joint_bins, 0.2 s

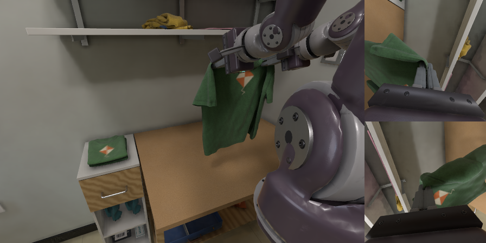R joints -31 -14 27 134 -134 40 64, 444 -79 1244, 92 1 -39, -39 -1 -92, 4. L joints -26 -16 27 135 42 -39 -114, 445 108 1249, 93 2 -37, 37 1 93, 7. Torso joints 812. Base. Camera -11 380 1322, 84 -30 -46, -34 -94 0

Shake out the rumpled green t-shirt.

128 127 128 129 129 128 128 0 128 127 128 129 128 128 128 15 128 128 128 128
